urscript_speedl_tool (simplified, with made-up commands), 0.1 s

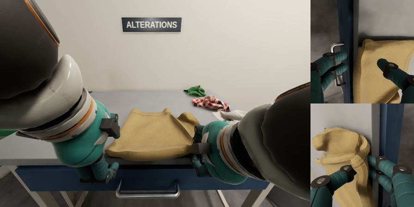R 107 214 199, 0 74 67, -1 67 -74, 4, tips 0 -11 144, 12 11 145, -12 11 145. L -98 189 178, -1 86 50, 0 -50 86, 51, tips 0 34 145, 12 -33 147, -12 -33 147. Base. Head 0 23. Camera 1002, 0 39 92, 100 0 0

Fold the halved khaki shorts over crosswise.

right: speedl(in_tool([-0.006, -0.012, 0.012, 0.00, 0.00, 0.00]), a=5)
right: rq_move(255)
right: set_thumb([0.000, 0.000, 0.000])
right: set_index([0.000, 0.000, 0.000])
right: set_middle([0.000, 0.000, 0.000])
left: speedl(in_tool([0.000, 0.000, 0.000, 0.00, 0.00, 0.00]), a=5)
left: rq_move(153)
left: set_thumb([0.000, 0.000, 0.000])
left: set_index([0.000, 0.000, 0.000])
left: set_middle([0.000, 0.000, 0.000])
set_base([-0.017, -0.008, 0.00])
set_head([0.00, 0.00])
